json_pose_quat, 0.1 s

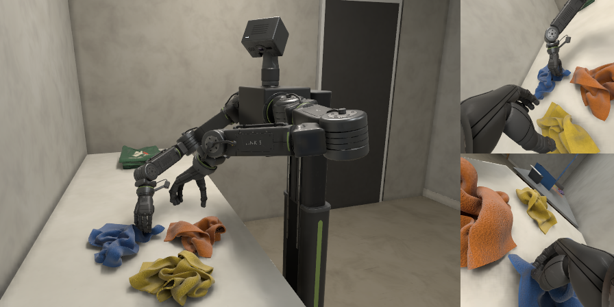R 510 -19 837, 0 0 -100, 18 98 0, 1, tips 13 40 101, 15 53 105, 4 53 105, -11 47 103, -23 48 92. L 397 258 1032, 0 0 -100, -77 64 0, 61, tips 12 -3 105, 18 -77 105, 3 -76 105, -11 -77 103, -23 -78 91. Base. Camera 522 1083 1372, -27 -93 -24, -96 28 -2
{"right": {"position": [0.510, -0.019, 0.837], "rotation": [0.002, -0.089, -0.996, 0.000], "gripper": 0.001, "thumb": [0.013, 0.040, 0.101], "index": [0.015, 0.053, 0.105], "middle": [0.004, 0.053, 0.105], "ring": [-0.011, 0.047, 0.103], "little": [-0.023, 0.048, 0.092]}, "left": {"position": [0.397, 0.258, 1.032], "rotation": [0.001, 0.424, -0.906, 0.002], "gripper": 0.061, "thumb": [0.012, -0.003, 0.105], "index": [0.018, -0.077, 0.105], "middle": [0.003, -0.076, 0.105], "ring": [-0.011, -0.077, 0.103], "little": [-0.023, -0.078, 0.091]}, "base": [0.000, 0.000, 0.000]}

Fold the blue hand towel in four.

{"right": {"position": [0.514, -0.025, 0.880], "rotation": [0.004, -0.097, -0.995, -0.007], "gripper": 0.000, "thumb": [0.018, 0.066, 0.082], "index": [0.017, 0.030, 0.095], "middle": [0.004, 0.041, 0.100], "ring": [-0.011, 0.046, 0.103]}, "left": {"position": [0.396, 0.258, 1.032], "gripper": 0.062, "thumb": [0.012, -0.002, 0.105], "middle": [0.003, -0.077, 0.105]}}
